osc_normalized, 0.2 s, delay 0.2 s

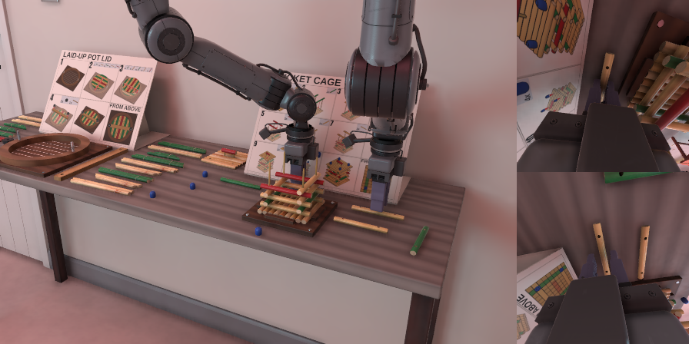R 373 -202 32, 0 0 -100, -100 0 0, 28. L 404 12 19, 0 0 -100, -100 -9 0, 12. Base. Camera -629 -400 501, 83 42 -38, 46 -89 1

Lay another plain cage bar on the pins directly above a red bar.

[0.000, 0.000, 0.000, 0.000, 0.000, 0.000, 0.41, -0.008, 0.006, 0.239, -0.002, -0.004, 0.323, 1.00, 0.000, 0.000, 0.000]
